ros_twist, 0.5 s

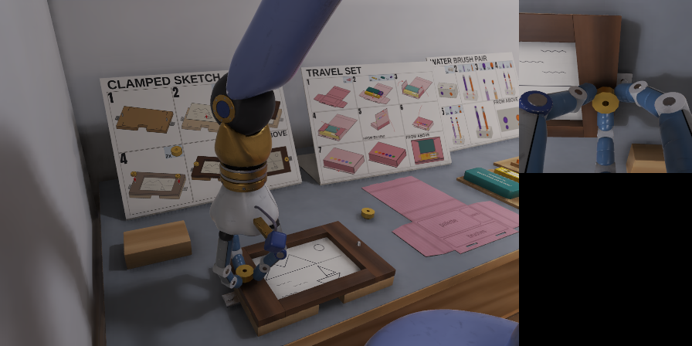R 406 135 49, 1 0 -100, 57 82 1, 20, tips 0 -19 146, 16 10 146, -15 9 146. Base. Camera 61 313 396, 78 -45 -43, -50 -86 1

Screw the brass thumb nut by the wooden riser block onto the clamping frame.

twist: {linear: {x: -0.001, y: -0.001, z: 0.000}, angular: {x: 0.02, y: 0.00, z: -2.09}}
gripper: {position: 0.005}
thumb: {thumb_x: 0.000, thumb_y: 0.000, thumb_z: 0.000}
index: {index_x: 0.000, index_y: -0.001, index_z: -0.003}
middle: {middle_x: 0.000, middle_y: 0.000, middle_z: 0.000}
cmd_vel: {linear: {x: 0.000, y: 0.000}, angular: {z: 0.000}}
